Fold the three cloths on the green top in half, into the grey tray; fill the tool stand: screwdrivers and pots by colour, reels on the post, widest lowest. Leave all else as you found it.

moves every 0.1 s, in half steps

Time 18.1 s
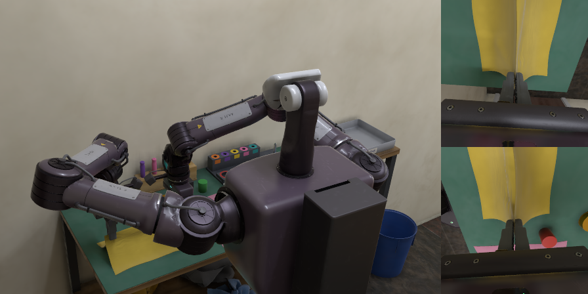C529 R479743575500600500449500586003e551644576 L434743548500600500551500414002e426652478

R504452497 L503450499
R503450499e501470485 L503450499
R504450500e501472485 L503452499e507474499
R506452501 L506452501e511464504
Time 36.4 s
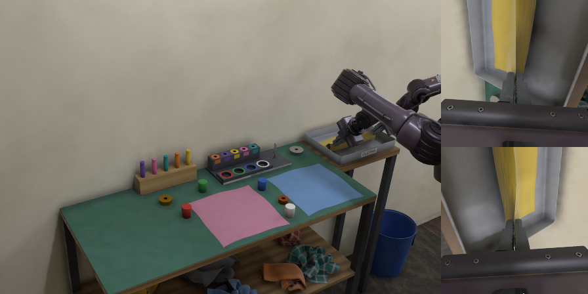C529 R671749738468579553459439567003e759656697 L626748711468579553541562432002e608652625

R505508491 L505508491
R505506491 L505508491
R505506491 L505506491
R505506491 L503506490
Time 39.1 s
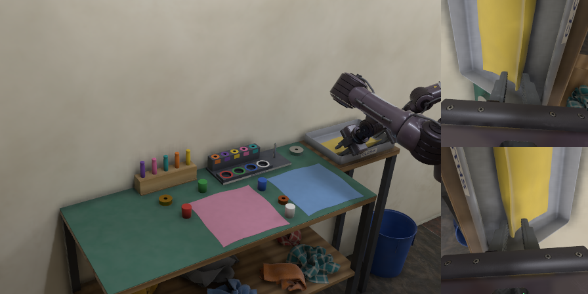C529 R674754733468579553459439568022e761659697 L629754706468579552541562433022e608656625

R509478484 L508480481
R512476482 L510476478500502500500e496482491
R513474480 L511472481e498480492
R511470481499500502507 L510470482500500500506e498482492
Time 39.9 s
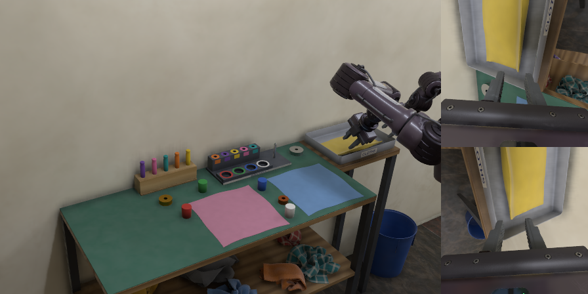C529 R679739723472584545457446572039e767651695 L634739696473585546544553427039e605646620

R511460467480500487500 L511460467481500489500
R509472466476500485505e480474496 L509472466477500488504
R507480465475500484500e475474496 L507480465475500484500
R508482464473500483504e474480497 L507482463473500483505
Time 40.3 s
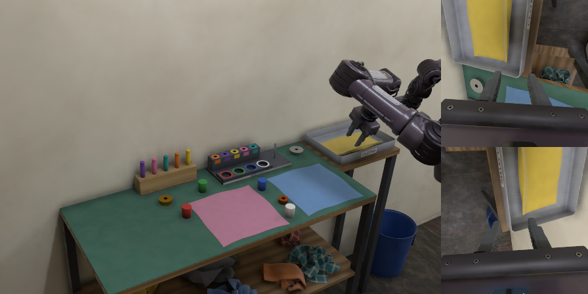C529 R682733716482594529451466580048e765645693 L636733689483594529548534419048e603642616

R509482459473500483500e470490500 L508482461473500483500
R507484458475500484505e470490500 L508484461474500486504
R507484458475500484500e466480495 L507484458474502486500e506482497
R509482459474500486500e464472492 L506484460474500486500e512474495
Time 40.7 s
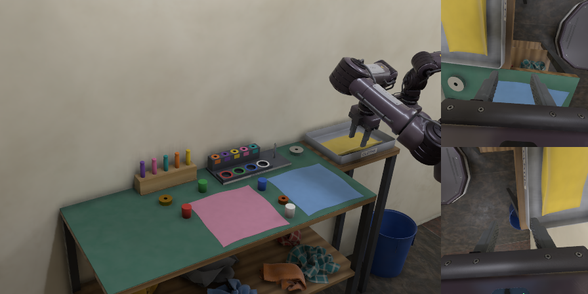C529 R683729707494599509449489585053e759642693 L638729680495599509551511414052e603640614

R507484467479500489500e471476491 L507486467480500487500e512480500
R505490478486500492500e476484494 L505490478487500491500e509486500
R502496488 L502492488493500496500
R500498496498500499503 L503498495498500499503
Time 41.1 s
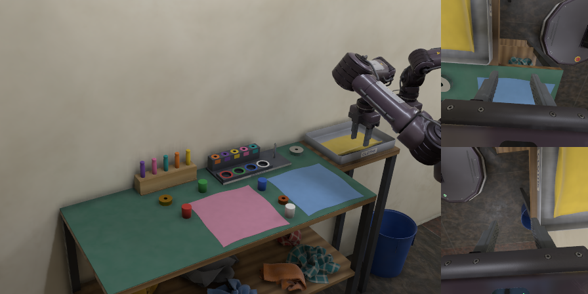C529 R684728703499600500448499586053e755637691 L638727676500600500551500414052e605636613

R501498498 L501500498500500500500
hold
hold
L501498498
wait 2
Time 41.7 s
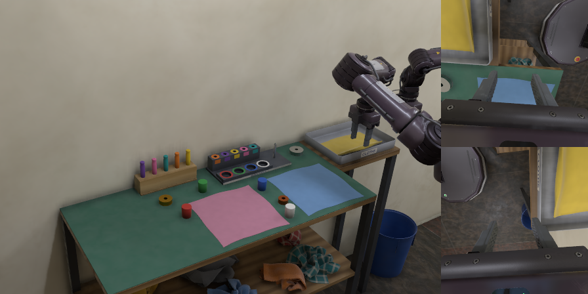C529 R684727703499600500448500586056e755637691 L639727677500600500551500414055e605636613

B500501500
B500505500
B499512500
B499521500
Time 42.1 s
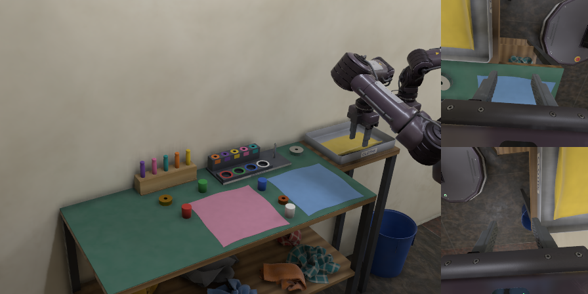C529 R682728702499600500448500586056e753637690 L636727675500600500551500414055e603636612

B498529500
B498537500
B497544500
B497550500
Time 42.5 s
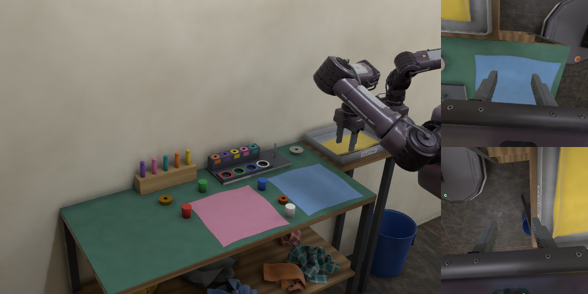C529 R666728692499600500448500586056e739637681 L621727665500600500551500414055e589636603

B497555500
B497559500
B496562500
B496565500
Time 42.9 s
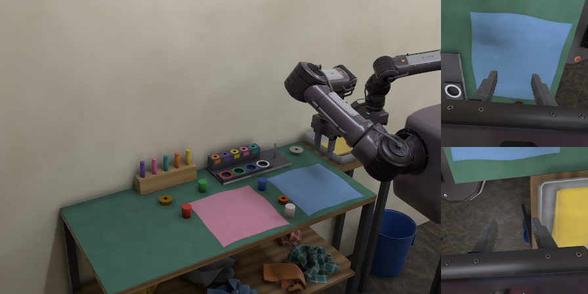C529 R643728678499600500448500586056e718637667 L598727651500600500551500414055e567636589

B496566500
B497565500
B497563501
B496561500
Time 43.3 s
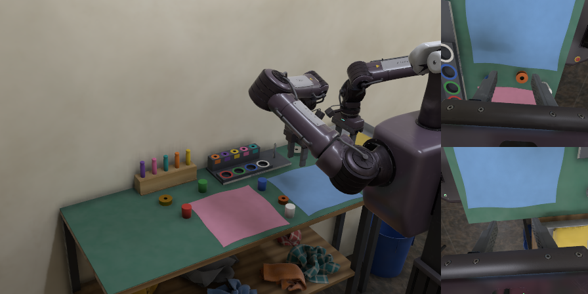C529 R618727663499600500448500586056e692637652 L572727636500600500551500414055e542636574

B496558500
B497553500
B497548500
B497542500
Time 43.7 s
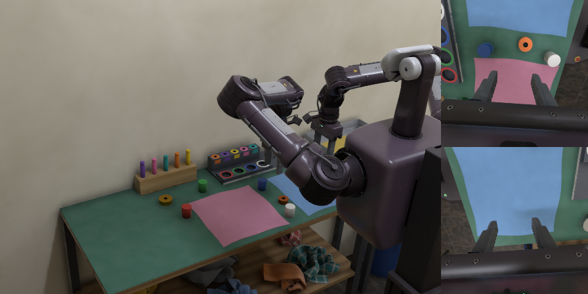C529 R598727650499600500448500586056e672637639 L553727623501600501551500414055e521636561

B498534500
B499526500
B499518500
B499510500
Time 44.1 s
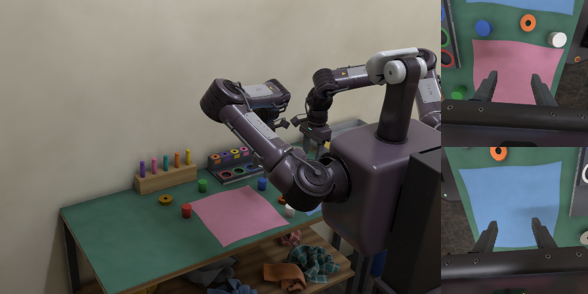C529 R589727644499600500448500586056e661637632 L544727617501600501551500414055e511636554

hold
hold
hold
hold
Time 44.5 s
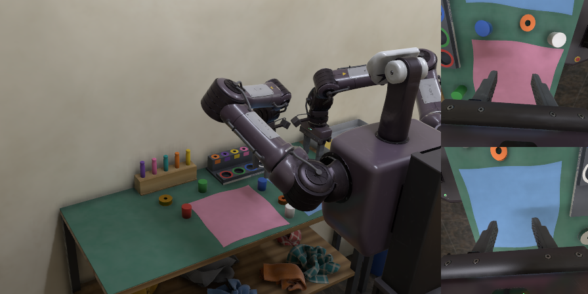C529 R590728645499600500448500586056e661637632 L544727618500600500551500414055e510636554

hold
R483504486 L483504486
R464510474 L464510474
R445516463 L445518463
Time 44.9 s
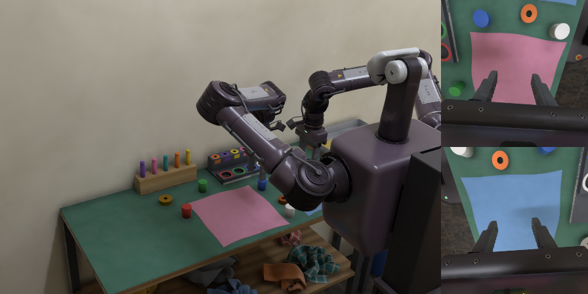C529 R586729642499600500448500586056e657638632 L540728615500600500551500414055e507637551

R433522456 L431522456
R428522452 L427524454
R430522453501502498500e423512487 L428522452e468510451
R432522454e421512482 L431522451e472508451
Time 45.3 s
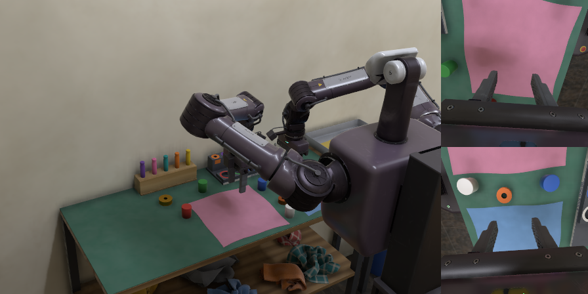C529 R568735631500600500449500586056e641641631 L522734604501600501551500414055e499640539

R432522454e424520481 L432522454
R432524454e426524478 L432524454
R435528456e430522473 L434528457499502502500
R448536465 L447536467
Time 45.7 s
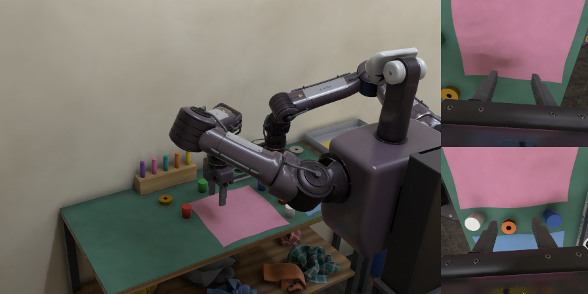C529 R553741621500600500449500586056e625645626 L507741594500600500550500414055e493643527

R465542476 L463542475e482540483
R483544489 L483544486
R494546494 L495544493
R501546498 L501544498e494532511
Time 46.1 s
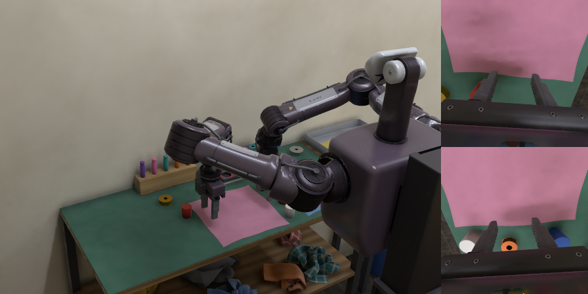C529 R549751618500600500449500586056e618652624 L503751591500600500550500413055e490650525

R503544499 L503544499e494536511
R504534497 L501536498e497524510
R502522496 L501522498e498516508
R503512499 L503510499e499510506
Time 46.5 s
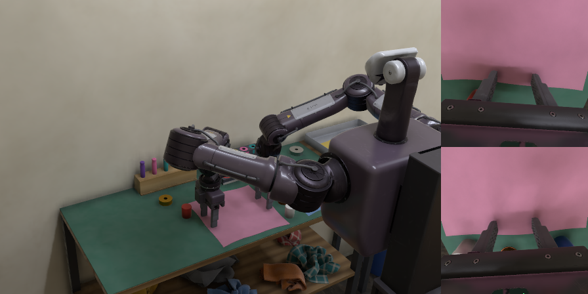C529 R549758618500600500449500586056e616656624 L503759591500600500550500413055e489656526

Le500504504
hold
hold
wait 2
R504498500 L504498500
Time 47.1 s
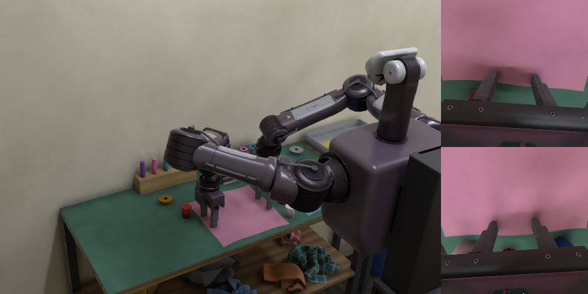C529 R549759618500600500449500586056e616657624 L503759591500600500550500414055e489656526

L506496501
R504498500
hold
hold
L503500499
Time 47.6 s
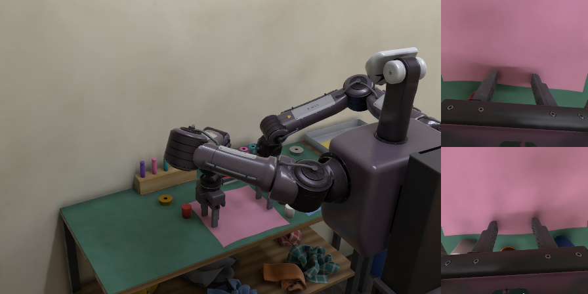C529 R549759619500600500449500586056e616657624 L503759592500600500550500414055e489656527

R503500499
R503502499 L503500499
R503504499 L503502499
R503504499
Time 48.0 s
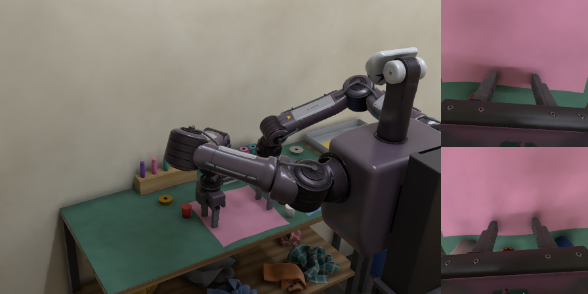C529 R549759619500600500449500586056e616657624 L504759592500600500550500414055e489656527

R503504499 L501502498
R504504497500500500497 L503502499
R504504497500500500496 L503504499
R503504499500500500509
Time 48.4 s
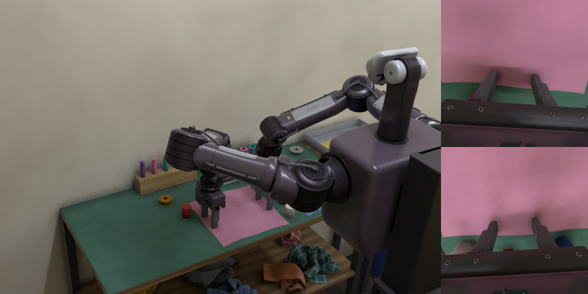C529 R549760619500600500449500586056e616657624 L503760592500600500550500414055e489657527

hold
R504504497500500500490 L503504499500500500490
L503504499500500500490
L503504499500500500490
hold
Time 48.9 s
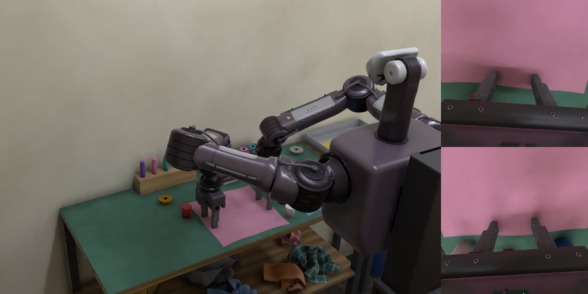C529 R549760619500600500449500586053e616657624 L503760592500600500550500414051e489657527

R503504499
L501502498
R503504499500500500490 L501502498500500500490
R503504499500500500490 L501504498500500500490
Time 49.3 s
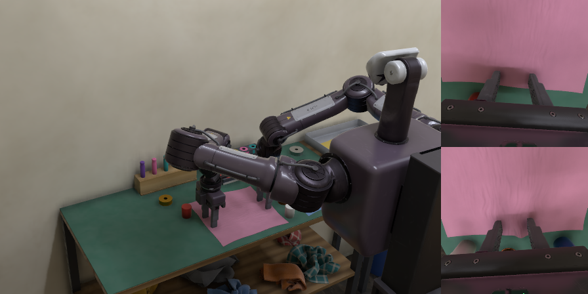C529 R549760618500600500449500586038e616657624 L504760592500600500550500414046e489657527

L501504498500500500490
hold
hold
L503502499
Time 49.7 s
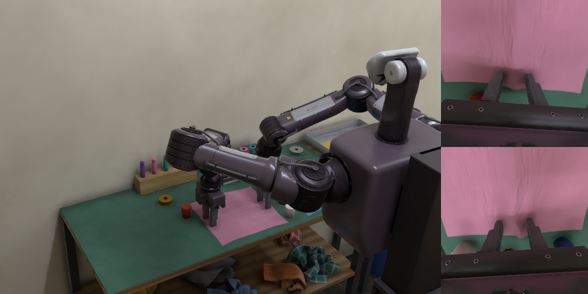C529 R549760618501600500449500586038e616657624 L503760592500600500550500414037e489657527

R503504499500500500492 L503502499500500500492
hold
R503502499499500502492 L501504498
hold
R503504499
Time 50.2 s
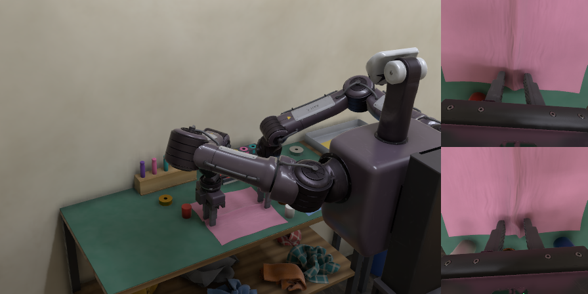C529 R549760618500600500449500586030e616657624 L503760592500600500550500413030e489657527

L504502497
R503504499500500500490 L504502497500498500490
R504504500500500500490
R504504500500500500492 L501504498500500500493
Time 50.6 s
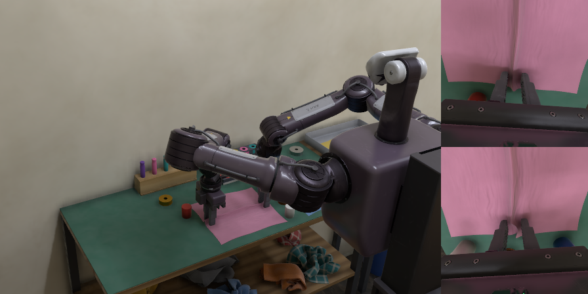C529 R549760618500600500449500586021e616657624 L504760592500600500551500414021e489657527

hold
R503504499500500500493 L501504498500500500493
R503504499500500500493 L501504498500500500493
hold
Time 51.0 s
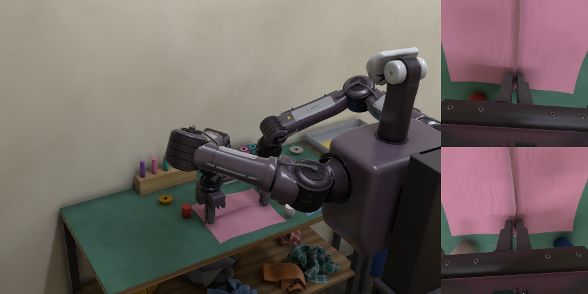C529 R549760619500600500449500586006e616657624 L503760592500600500551500414007e489657527

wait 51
L501502498
R505500498 L501500498
R505498498 L502498496500500500495
R503496499500502500495 L504496497
